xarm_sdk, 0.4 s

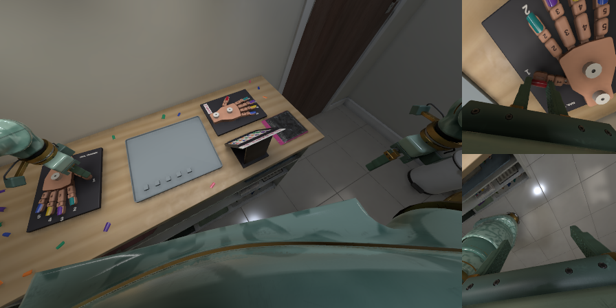R 237 -523 132, 0 0 -100, 0 -100 0, 110. L 445 451 53, 0 1 -100, 56 83 0, 28. Base. Camera 134 -14 549, 48 -10 -87, -21 -98 0
right.set_servo_cartesian([236.6, -522.7, 132.1, -180.0, 0.1, 0.0])
right.set_gripper_position(850)
left.set_servo_cartesian([445.2, 450.5, 53.2, 179.7, -0.4, 146.0])
left.set_gripper_position(213)
base.move(0.0, 0.0, 0.0)

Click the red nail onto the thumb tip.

right.set_servo_cartesian([236.6, -522.8, 132.0, -179.9, 0.0, 0.0])
left.set_servo_cartesian([440.0, 451.3, 46.3, 179.7, -0.4, 145.8])
left.set_gripper_position(191)
base.move(-0.1, 0.1, 0.0)
